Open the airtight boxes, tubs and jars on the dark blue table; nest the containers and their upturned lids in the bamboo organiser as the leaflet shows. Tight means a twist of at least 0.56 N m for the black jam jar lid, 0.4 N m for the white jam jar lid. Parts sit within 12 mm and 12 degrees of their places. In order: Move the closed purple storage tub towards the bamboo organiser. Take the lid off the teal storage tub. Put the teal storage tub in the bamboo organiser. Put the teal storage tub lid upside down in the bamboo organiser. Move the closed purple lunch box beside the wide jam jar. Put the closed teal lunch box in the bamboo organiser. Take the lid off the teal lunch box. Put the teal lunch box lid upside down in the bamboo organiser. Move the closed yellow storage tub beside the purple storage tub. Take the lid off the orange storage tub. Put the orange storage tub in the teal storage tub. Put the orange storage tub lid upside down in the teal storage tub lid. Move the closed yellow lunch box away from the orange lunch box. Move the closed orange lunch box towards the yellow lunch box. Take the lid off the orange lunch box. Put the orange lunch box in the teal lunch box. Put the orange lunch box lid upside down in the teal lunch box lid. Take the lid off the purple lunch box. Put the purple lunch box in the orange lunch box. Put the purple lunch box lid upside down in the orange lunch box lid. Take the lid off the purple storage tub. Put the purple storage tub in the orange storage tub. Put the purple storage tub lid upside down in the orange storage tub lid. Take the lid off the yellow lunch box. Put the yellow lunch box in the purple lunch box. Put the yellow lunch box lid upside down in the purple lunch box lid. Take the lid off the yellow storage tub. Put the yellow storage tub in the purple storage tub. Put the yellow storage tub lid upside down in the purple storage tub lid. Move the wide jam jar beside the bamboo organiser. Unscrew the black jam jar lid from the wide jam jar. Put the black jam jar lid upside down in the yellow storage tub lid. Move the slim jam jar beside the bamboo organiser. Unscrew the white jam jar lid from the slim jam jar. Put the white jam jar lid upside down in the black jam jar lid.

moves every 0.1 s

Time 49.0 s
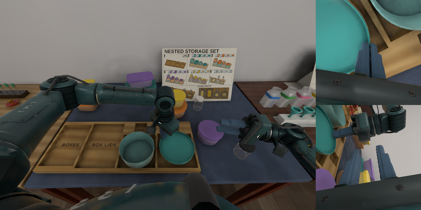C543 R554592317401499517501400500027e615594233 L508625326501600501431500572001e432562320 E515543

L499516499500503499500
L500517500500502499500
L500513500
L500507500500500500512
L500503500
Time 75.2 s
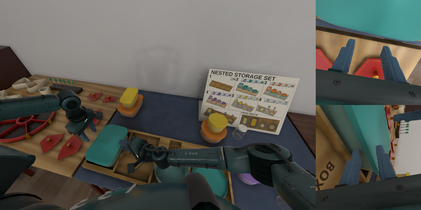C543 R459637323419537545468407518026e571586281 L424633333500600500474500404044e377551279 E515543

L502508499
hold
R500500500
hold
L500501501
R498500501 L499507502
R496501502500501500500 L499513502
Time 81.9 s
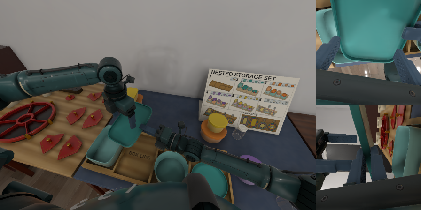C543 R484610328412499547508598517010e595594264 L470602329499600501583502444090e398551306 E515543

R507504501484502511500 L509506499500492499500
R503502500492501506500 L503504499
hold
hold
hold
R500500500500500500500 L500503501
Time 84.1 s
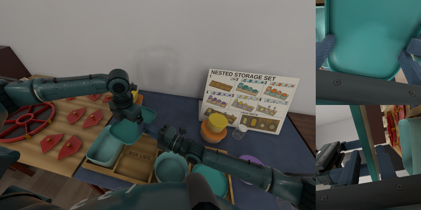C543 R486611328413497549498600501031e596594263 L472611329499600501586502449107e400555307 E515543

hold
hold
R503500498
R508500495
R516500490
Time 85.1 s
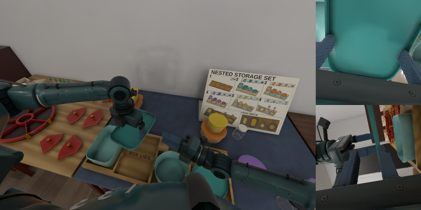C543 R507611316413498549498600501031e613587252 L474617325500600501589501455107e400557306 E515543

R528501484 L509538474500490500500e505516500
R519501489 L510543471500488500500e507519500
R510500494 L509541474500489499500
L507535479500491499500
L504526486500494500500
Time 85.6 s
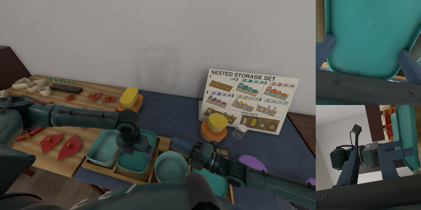C543 R514611312413498549498600501031e619582247 L478639312500600501596500473107e404568306 E515543

L502516494
L501507498
L500502500
hold
hold
hold
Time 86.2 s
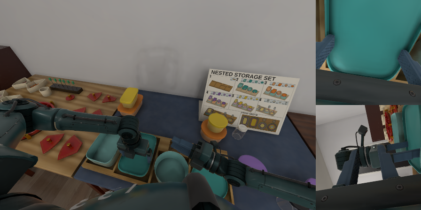C543 R514611312413497549498600501031e619582247 L479642311500600501597500474107e405571305 E515543

L500504500
L499510500
L499514499499501499500
L500515499
L500512500
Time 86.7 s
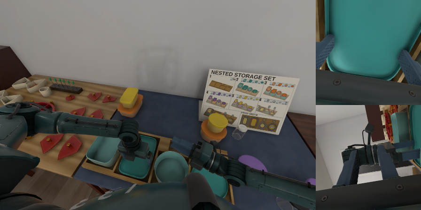C543 R514611312413498549498600501031e619582247 L478648311501600500596499473107e405573305 E515543

L500507500500500500490
L500502500500500500490
L500500500500500500490
hold
L500500500
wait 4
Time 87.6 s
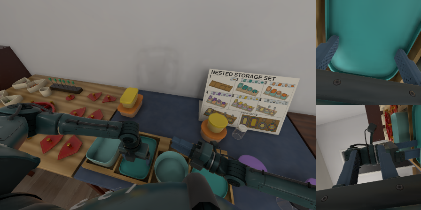C543 R514611312413497549498600501031e619582247 L478649311501600500596499473095e405574304 E515543

L500496500
L500490500
L500482500
L500476500
L500473500e497486504
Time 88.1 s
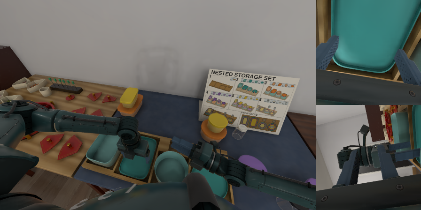C543 R514611312413497549498600501031e619582247 L478642311501600500596499473095e404571305 E515543

L500473500
L500479500
L500487500
L500494500
hold
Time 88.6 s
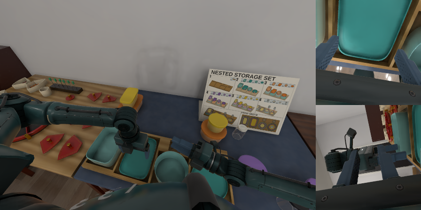C543 R514611312413497549498600501031e619582247 L478632311501600500596499473095e403566306 E515543

hold
L500500500
B499497497
B498491492
B498485486
B497479481
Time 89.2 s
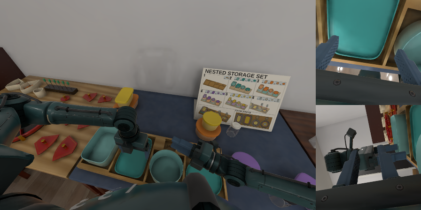C543 R514611312413498549498600501031e618582248 L478632311501600500596499473095e402566306 E515543

B496475477
B495471474
B494468472
B494466470
B494466469
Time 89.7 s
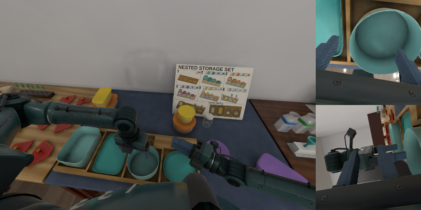C543 R514611312413498549498600501031e617582249 L478632311501600500596499473095e400566306 E515543

B494466469
R500500500 B494468471
B494471473
B495474476
B496479481
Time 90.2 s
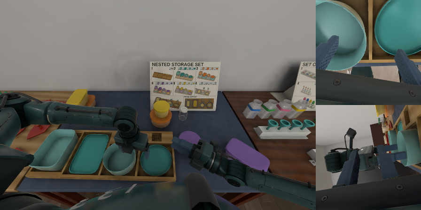C543 R514611312413497549498600501031e618582248 L478632311500600500596500473095e401566306 E515543

B497484486
B499490491
B500496496
hold
hold
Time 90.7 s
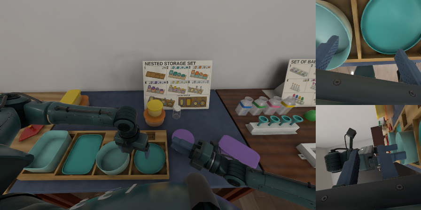C543 R514611312413498549498600501031e620581247 L478632311501600500596499473095e403566306 E515543

hold
hold
L502498507500500500515
L505496516
L508493527
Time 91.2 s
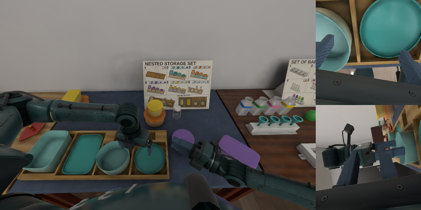C543 R514611312413498549498600501031e619582247 L480631315500600500596500473110e404566307 E515543

L511490538
L515486547
L516485552
L516485555501500501500
L517485555e532490517
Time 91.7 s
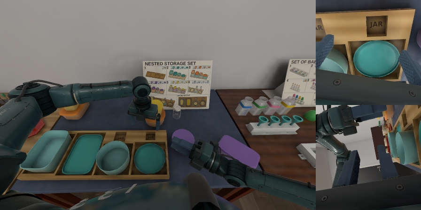C543 R514611312413498549498600501031e619582247 L488623343500600500596500473110e416563314 E515543

L517485555e533487516
L516485555
L515487551
L514490546
L511495537
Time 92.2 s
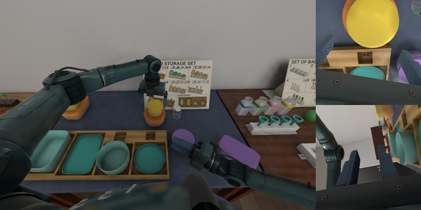C543 R514611312413498549498600501031e619582247 L496615370500600500596500473110e436558322 E515543

L507501525
L504505514
L501505506
L500504501
L500502500501500500500
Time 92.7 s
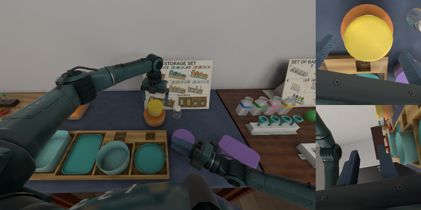C543 R514611312413498549498600501031e619581247 L498617376500600500596500473110e444558322 E515543

hold
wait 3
L499500500
hold
hold
hold
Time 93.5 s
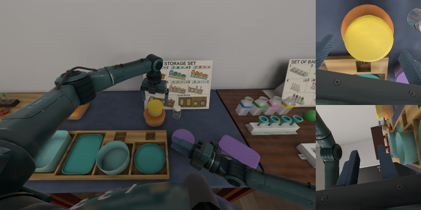C543 R514611312413497549498600501031e619581247 L498617376500600501596501473110e444558322 E515543

L500505500
L501511500
L501516500
L500518500
L500515500
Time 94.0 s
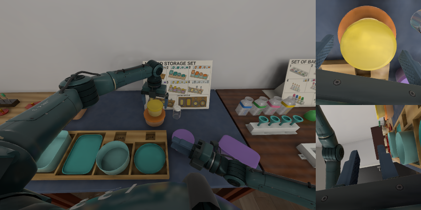C543 R514611312413498549498600501031e619581247 L498624376500600501596501473110e445561322 E515543

L500509500500500500467
L500504500
hold
hold
hold
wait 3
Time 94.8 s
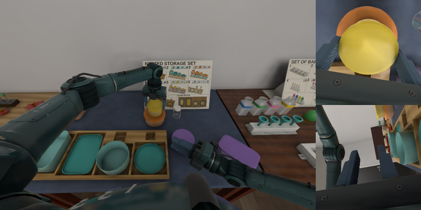C543 R514611312413497549498600501031e619581247 L498626376500600501596501473088e446562322 E515543

R505499500505501496496 L501495498
R510499500511501491500 L503490494
R518499501520502484500 L508488484
R524497502527503477500 L513488472e487494500
R530497501532502472500 L518491459
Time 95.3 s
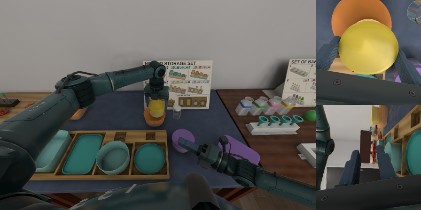C543 R522611313415504552522593529027e623579241 L501621369500600501596501473088e442561322 E515543

R533497500535501469500 L523495449
R534497501536500467500 L525498444
R534497501536499466500 L526500441
R534496502535498466500 L527501441e508506499
R534497502534496466500 L527500441e514504500
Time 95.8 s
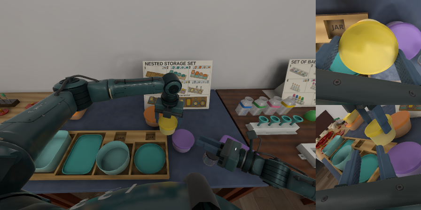C543 R541609313422517560562526574027e630570229 L515620338500600502596501473088e441563321 E515543

R535497501533495465500 L527501442e519507499
R534496501532494464500 L526503443e523510498
R534496501531492463500 L525509445e526512496
R535497501530491463500 L523515450e526514494
R535497501529490463500 L518519460
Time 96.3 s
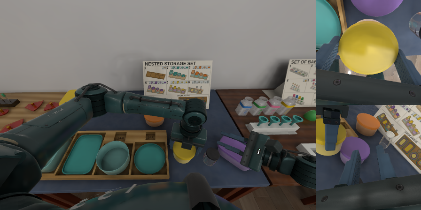C543 R560607314430531565538440570027e634559220 L528625308499600502596501473088e454569319 E515543

R534497501528489463500 L512520473
R532497502525489465500 L507517485
R528498501522490469500 L503511494
R520498500516492477500 L501505498
R513499500509495485500
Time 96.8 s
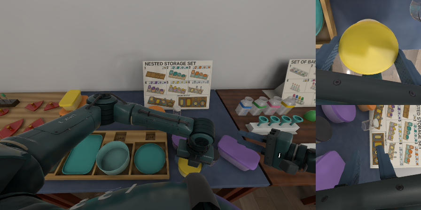C543 R576606314440540569479409535027e635553213 L532632300500600502596501473088e459574317 E515543

R506499501504498493500
hold
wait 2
R500501500500500500500
L500501501
R500500500 L499506501500500499500
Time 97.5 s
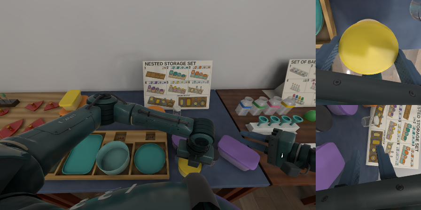C543 R577606315441542569473409532027e635552212 L532632300500600502596501473088e459574317 E515543

L499512501499500499500
L500518501
L500520501
L500516500
L500509500500500500516
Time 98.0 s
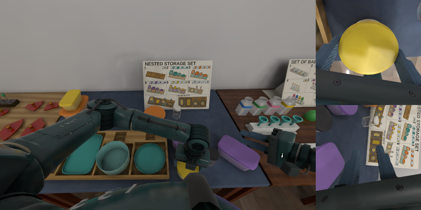C543 R577606315441542569473409532027e635552212 L532641300500600501596500473088e458578315 E515543

hold
L500501500
hold
hold
hold
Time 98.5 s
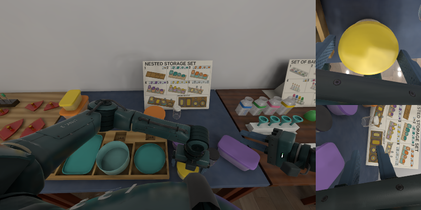C543 R577606315441542569473409532027e635552212 L532642300500600500596500473104e458579315 E515543

L500494500
L500488500
L500482500
L500479500e500488506
L500481500
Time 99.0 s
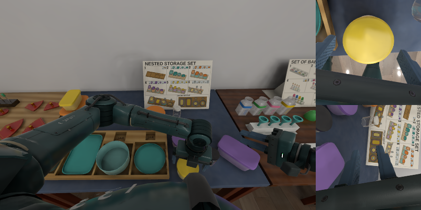C543 R577605315441542569473409532027e635552212 L532633300501600501596500473104e458575317 E515543

L500486500
L500492500
hold
L500500500
hold
B500500501
B503501510
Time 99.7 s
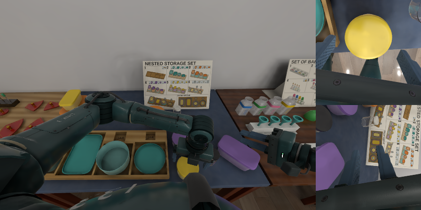C543 R577605315441542569473409532027e635552212 L532630300500600501596500473104e458573317 E515543

B509501527
B514502544
B517503555
B518503559
B517502555
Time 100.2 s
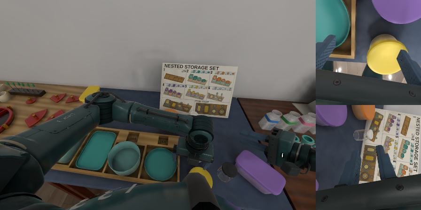C543 R577605315441542569473409532027e635552212 L532630300500600501596500473104e458573317 E515543

B514502545
B509501529
B504500511
hold
hold
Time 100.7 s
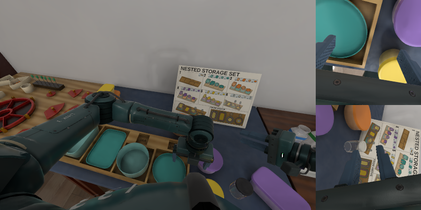C543 R577605315441542569473409532027e635552212 L532630300500600500596500473104e458573317 E515543

hold
hold
hold
R500501501 L500500501500499500460
R496505506500499500500 L498500507500496500460
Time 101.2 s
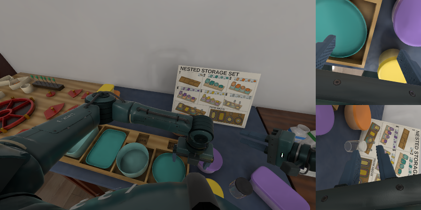C543 R577606315441542569473409532027e635552213 L532630301500600501597500475099e458573317 E515543

R491511513500497500500 L496499516500491500460
R485520523501496501500 L494499529500484500460
R480528532501494501500 L492499541500478500460
R476534539501493501500 L489499550500473501467
R474536542502492501500 L487498556500469501500
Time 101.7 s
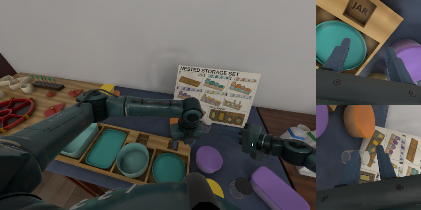C543 R567620331433539563471408527027e632566231 L527630321500600500599500514054e452572318 E515543

R473536540501493501500 L487497558500467500500e492493503
R474532537501494501500 L487497559501468500500e496492503
R477526530501495501500 L487498559501468500500e503493503
R481519522501497500500 L488499557501468500500
R487511513 L489499553501470500500
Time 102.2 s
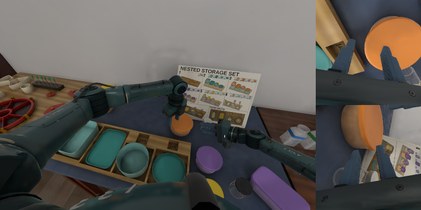C543 R554634348426537556471407522027e617582251 L520628353500600500572500569044e452569319 E515543

R493505506500500500500 L490501547501474500500
R497502502 L492505536501480500500
L495508524501487500500
L498508512501493500500
L500507504
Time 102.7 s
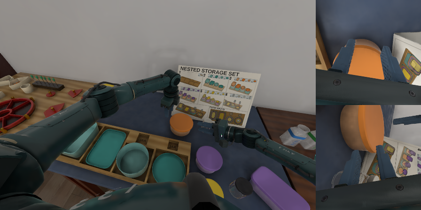C543 R552635349426537556471407522027e615583253 L517631368500600501550499587044e459568319 E515543

hold
hold
hold
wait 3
L501500500
hold
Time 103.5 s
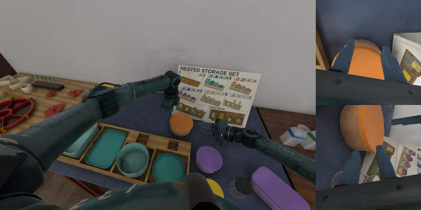C543 R552635349426537557471407522027e615583253 L518632368500600501550499587044e460568319 E515543

hold
hold
R492503503 L499508499
R484506507 L498517499500500501500
R483507508 L498519500
R488506507 L500516500
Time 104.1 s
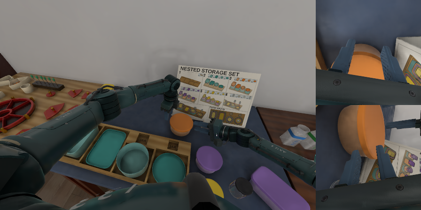C543 R547637351426537556471407522027e612585256 L517637368499600501550499587044e461571318 E515543

R491505505 L500512499
R492502504 L500508500
R496497503 L500504501
R499493501 L501501500
R499494500 L504500497
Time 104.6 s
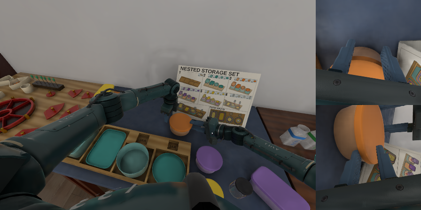C543 R544637353426537557471407522027e610585258 L517641368499600501550499587044e463572317 E515543

R497497502 L508500495
R495499503 L510500495
R493498504 L512500494
R490496504502500499500 L513500492
R487495504503499498500 L514500491
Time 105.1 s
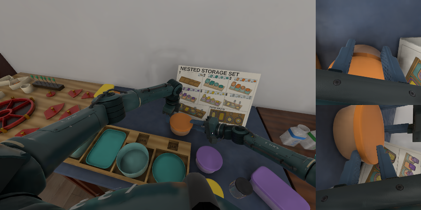C543 R544637353428539557469408523028e610584259 L519641367497600502549499587044e465572316 E515543

R486494504506499494500
R485493504508500491500
R485494504509500489500
R486495503509500490500
R490495501504498499500 L510500494
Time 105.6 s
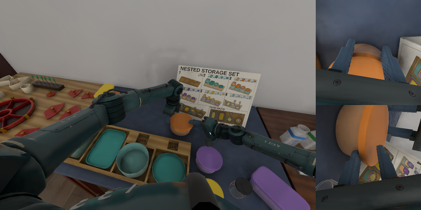C543 R544637353437546562450414513029e613577261 L519641367497600503549499587044e465572316 E515543

R494496500498495509500 L507500495
R497499499494493514500 L504500497
R497501498493492515500 L500500500
R497501498494492512500 L494500504
R497499499496493508500 L488500506e492497504
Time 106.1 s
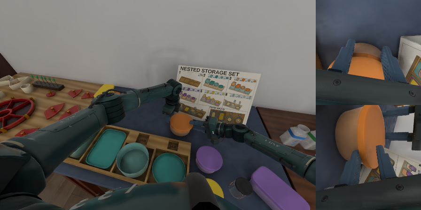C543 R543637352422539550465408517027e609584260 L519641367499600501550499586044e464573316 E515543

R497490501498496505500 L489500506
R496483502 L495500503
R495488502 L501500499
R494498503500500500473 L506500497
L505500497
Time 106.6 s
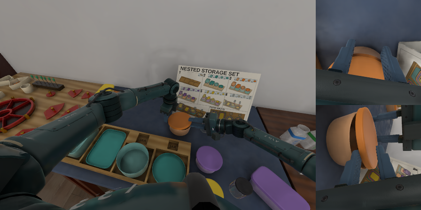C543 R541632353419536546468407518023e608583262 L517641368499600501550499587044e463572317 E515543

L502500499
hold
L500499500
R500499500 L496496502
R500494500500500500500 L493492504
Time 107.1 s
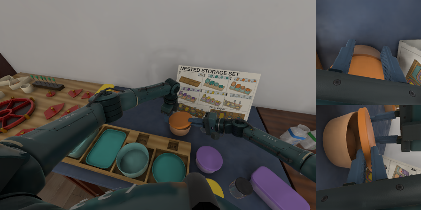C543 R540631354419535546469406517010e608583262 L517640368499600501550499587044e462572317 E515543

R500488500500500501500 L494491504
R499483500501500502500 L497491502
R499484500502500502500 L498487501
R500489500501500502500 L497484502
L497486502
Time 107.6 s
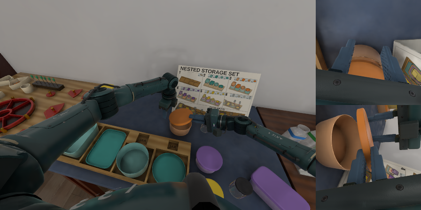C543 R540624353418532547472405516010e611580262 L514634369499600501550499587044e459569319 E515543

R500499500 L498490501
hold
hold
hold
R505496498501501501500
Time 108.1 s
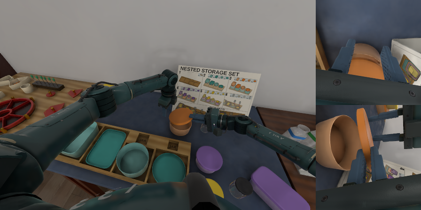C543 R540623353418532547472405516010e611580261 L514631370499600501550499587044e458568319 E515543

R513492495502503503500 L501500499
R526487489504507505500 L506499497
R538483483506510507500 L512498493500500500529
R549482478507512509500 L523497486
R555481476508513510500 L533499481
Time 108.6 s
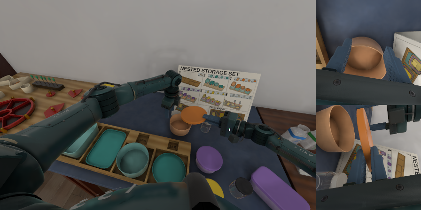C543 R557616346423519561484402511010e620582244 L520630366499600501550499587058e461568319 E515543

R555482477509513510500 L534503480e523499495
R550484479508512510500e508503458 L529505482499500499500
R537488485506508507500 L519505489
R523492491504505504500 L510505495
R511497496502503503500
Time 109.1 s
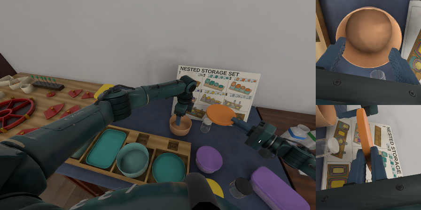C543 R580609337434501575499400501010e625583224 L533633359500600501550500587073e471569316 E515543

L501501499
R500500500
hold
L500501500
L500505501
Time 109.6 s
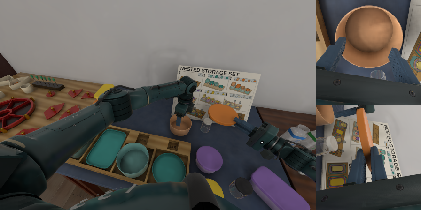C543 R581608336435500576501400500010e624584224 L533633358500600501550499587073e471569316 E515543

L500511501500500501500
L499517501
L499519500
L500514500
L500508500501500500528
